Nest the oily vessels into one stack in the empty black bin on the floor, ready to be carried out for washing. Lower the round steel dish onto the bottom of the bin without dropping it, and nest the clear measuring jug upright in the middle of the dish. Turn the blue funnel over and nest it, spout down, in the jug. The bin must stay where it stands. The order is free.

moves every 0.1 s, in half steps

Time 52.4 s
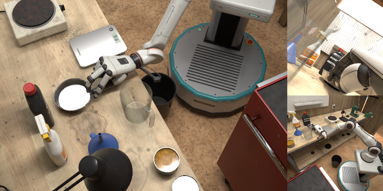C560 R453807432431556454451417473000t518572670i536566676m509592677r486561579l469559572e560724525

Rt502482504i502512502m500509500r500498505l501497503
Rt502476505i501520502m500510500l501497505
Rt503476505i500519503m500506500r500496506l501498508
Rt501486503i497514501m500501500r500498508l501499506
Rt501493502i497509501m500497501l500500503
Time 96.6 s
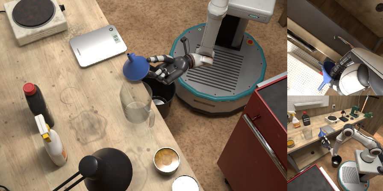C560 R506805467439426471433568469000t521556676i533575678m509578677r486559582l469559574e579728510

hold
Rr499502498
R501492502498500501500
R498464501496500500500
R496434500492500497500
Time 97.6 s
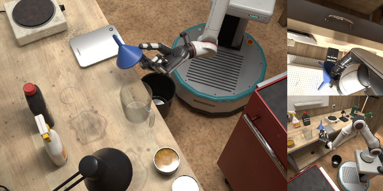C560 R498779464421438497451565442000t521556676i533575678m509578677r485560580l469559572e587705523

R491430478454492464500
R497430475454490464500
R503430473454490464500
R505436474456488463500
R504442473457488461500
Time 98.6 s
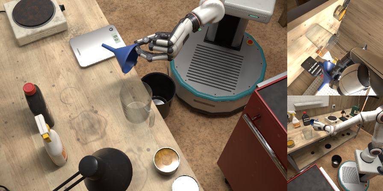C560 R497756448401513505498516401000t521556676i533575678m509578677r485560580l469559572e602682554

R492470473466490451500
R492470473468490450500
R492468473468490450500
R493470471470490449500
R492468469474490448500
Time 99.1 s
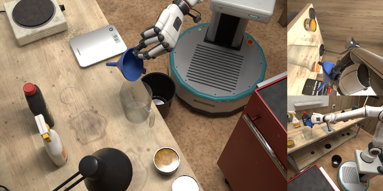C560 R497750439418555487506485401000t521556676i533575678m509578677r485560580l469559572e601680560

R492466462475490445500t503516494m500494498r500501499
R489466461477492445500
R488466462480492443500
R485468465482492443500
R483472472483492444500
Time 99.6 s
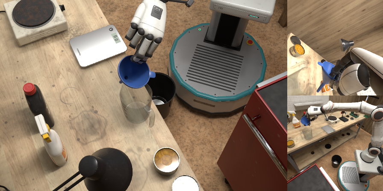C560 R496744428457585469499466406000t521556676i533575678m509578677r486561579l469559572e591684554

R482476481486492446500
R483476494488492447500
R484482504493494453500
R490500506495496465500
R496518506497498480500
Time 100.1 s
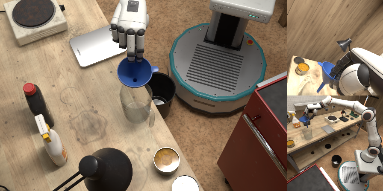C560 R495741426496592462489461408000t521556676i533575678m509578677r486561579l469559572e576693548

R499516503
R501506502499500498500
R501498502
hold
R501504502498500501500
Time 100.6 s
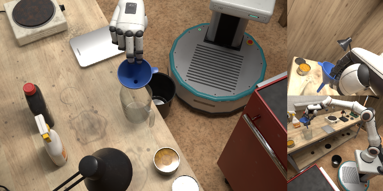C560 R495742426498592461488461409000t521556676i533575678m509578677r486561579l469559572e575694548

R502532506494500500500
R503560507490500502500
R503576507489500500500
R502578506492500501500
R502576506494500500500
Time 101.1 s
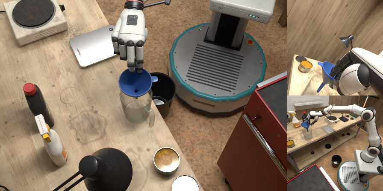C560 R495760427497589454489454412000t521556676i533575678m509578677r486561579l469559572e575694549

R501570504
R501558504
R503544501
R503528501
R503518501
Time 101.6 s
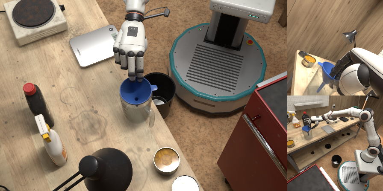C560 R495773427497588453489453412000t521556676i533575678m509578677r486561579l469559572e572696547

R503508501
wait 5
R503496501
hold
hold
Rt504516495
hold
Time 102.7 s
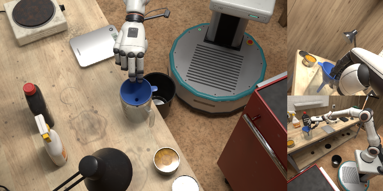C560 R495773427497588453489453412000t521556676i533575678m509578677r486561579l469559572e572697547

R503498501504500500500t502508498i499496499m500497499
R503496497513500499500t499500500i500499500m500499500
R502494495518500497500t500499500i500501500m500501500
R500494496521500498500t500499499i500501499m500502499
R501494497519500499500t500499499i500502499m500503499
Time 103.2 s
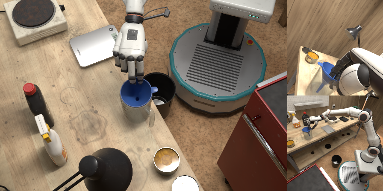C560 R495773427499593464488465407003t521554676i533577678m509579677r486561579l469559572e571698544

R503496497515500499500t500498500i500503500m500503500
R502498499508500499500t500491500i500511500m500508500r500498505l501498504
R500496500504500500500t501486501i500515501m500513501l500498504
R501496502i500513500r500498510l501497508
Rr500499507l500499505
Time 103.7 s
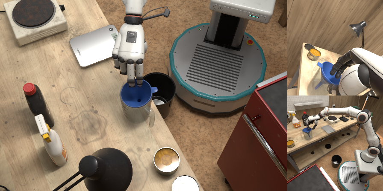C560 R495773427500596472488472405030t521541677i533592678m509593678r486558585l469557577e571699543

Rt500498500r500500505l500500504
R501496502502500499500r500500503l501500502
Rr500500503l501500502
Rl501500502
Rr500499502l500500502
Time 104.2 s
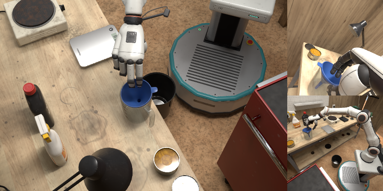C560 R495773427500596473488473404034t521539677i533594678m509594678r486558592l469556583e571700542

R503498501503502501500
Rl501499501
R501496504l501499501
R500494506
R503490507
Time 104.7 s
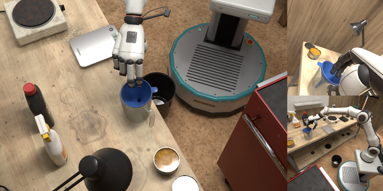C560 R495773427499597474487474404034t521539677i533594678m509594678r486557594l470555585e571699542

R504478509
R504460516
R503446520
R505438524
R503452520
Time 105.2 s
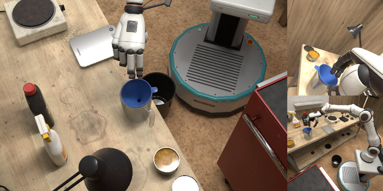C560 R495762431499597474487474404034t521539677i533594678m509594678r486557594l470555585e574696546

R502474510
hold
hold
hold
R503498503t500494500i500505500m500505500
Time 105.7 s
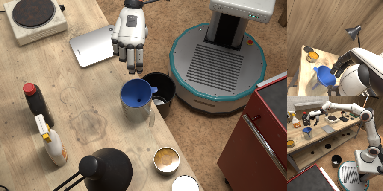C560 R495759432499597474487474404034t521539677i533594678m509595678r486557594l470555585e574695547

Rt500488500i500511500m500511500
Rt500484500i500515500m500515500
Rt500483500i500517500m500517500
Rt500483500i500517500m500517500
Rt500483500i500517500m500517500
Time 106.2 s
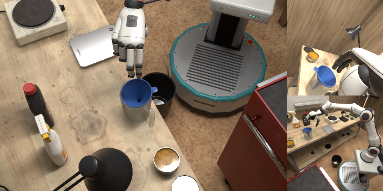C560 R496760432499597474487474404084t521514677i533619678m509619678r486557594l470555585e574695547

Rt500483500i500517500m500517500
Rt500482500i500517500m500517500
Rt500483500i500514501m500517500
Rt500484498i500514499m499516499
hold
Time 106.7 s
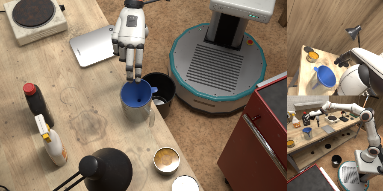C560 R496760432499597474487474404136t521487676i534645678m509647678r486557594l470555585e574695547

Ri500505499m500505500
hold
hold
R504502488508502499500
R507506474517506500500
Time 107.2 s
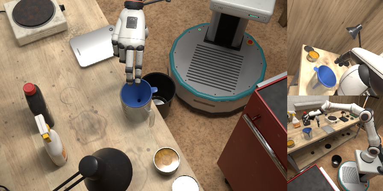C560 R496760430500598478486478403136t521484675i533647678m509650678r486557594l470555585e574696545

R510510460524514501500
R508510454527520503500
R504508449524526508500
R500508449522530513500
R499502453517530515500
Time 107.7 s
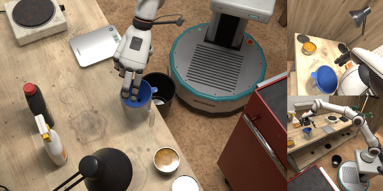C560 R496764419493600502465499406136t521484675i533647678m509650678r486557594l470555585e573706531

R499500460510528515500
R500506472505520513500
R500514483501512508500
R500512494500506504500
hold
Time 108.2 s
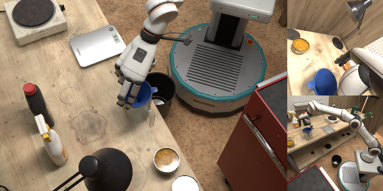C560 R495766413487599507452500412136t521484675i533647678m509650678r486557594l470555585e575711524

hold
hold
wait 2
R500500504
hold
R499500503
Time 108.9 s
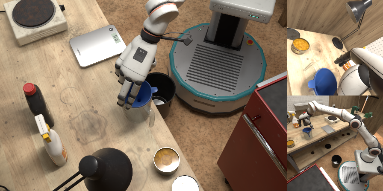C560 R495766414486599507453500412136t521484675i533647678m509650678r486557594l470555585e575711525

R501498502
hold
hold
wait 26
R501512504
R501528504
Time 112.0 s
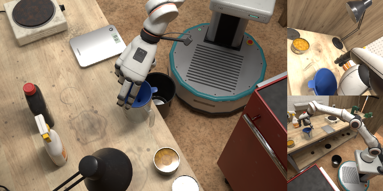C560 R495767414486599507453500412136t521484675i533647678m509650678r486557594l470555585e575710525

R501538504
R501536504
R501536504500500500500
R501534502
R501528502
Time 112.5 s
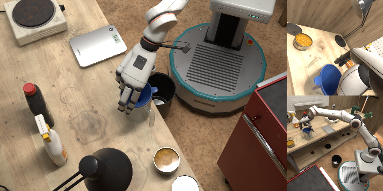C560 R495778414487599507453500412136t521484675i533647678m509650678r486557594l470555585e575710525

R501518502
R501506502
hold
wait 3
R503498503
hold
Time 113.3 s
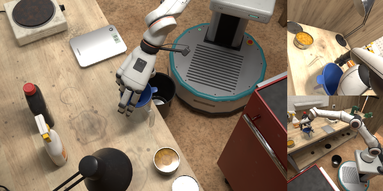C560 R495781414486599507453500412136t521484675i533647678m509650678r486557594l470555585e575710525

R503498501
hold
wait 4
Rt500509502i500497501m500496500
Rt500514502i500491501m500491500
Rt500515501i500489500m500489500
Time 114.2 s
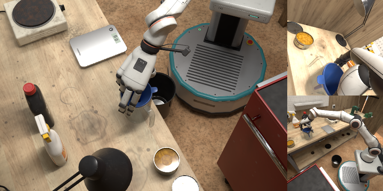C560 R495781414486599507453500412124t521495677i533639679m509643678r486557594l470555585e575710525

Rt500511500i500492499m500489500
Rt500508500i500506499m500488500
Rt500500499i500501500m500501500
Rt500507501i500495501m500498500r500501498l500500498
Rt500515501i500488501m500495500r500500496l501500496
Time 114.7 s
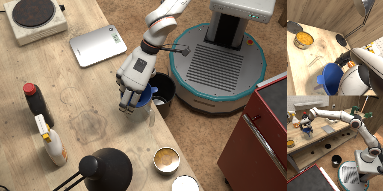C560 R495781414486599507453500412113t521502677i534636678m509637678r486557593l470555583e575710525

R501494502t500519501i500490501m500491500r500500496l501501496
R501488502r500500496l501501496
R501478502t501519501i499490501m500490500r500500496l501501496
R503464501r500500496
R503456501r500501496l500501497
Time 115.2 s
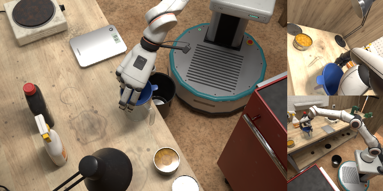C560 R495776414486599507453500412111t521503677i534635678m509635678r486557586l470557577e576710525

R501452504r500501496l500501497
R501458504
R501474502r499501497l500501497
R503490501
Rr499502498l500501498
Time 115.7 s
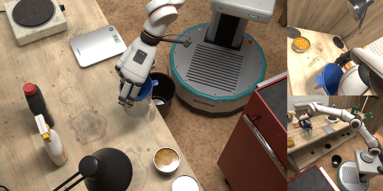C560 R495769414487599507453500412111t521503677i534635678m509635678r486558581l469558573e575710525

hold
R503492507500502500500
R506474528500512500500r500502498l500501500
R512454553502524499500
R519434576499534498500
